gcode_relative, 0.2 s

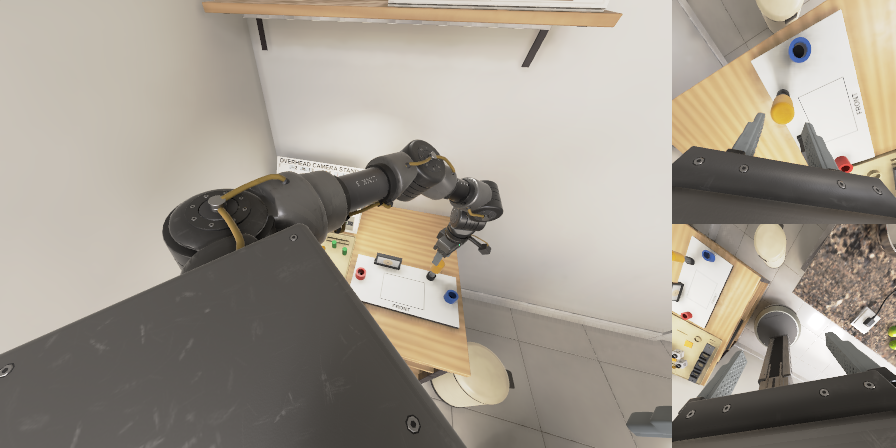R 352 -160 536, 0 0 -100, 0 -100 0, 110. L 638 234 165, 0 0 -100, -100 -4 0, 52. Base. Head 58 49. Camera 92 66 835, 35 56 -75, 85 -53 0

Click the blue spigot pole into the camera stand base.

T2 G91 G1 X-18.1 Y28.3 Z5.7 A1.0 B0.3 C4.8 S47.2
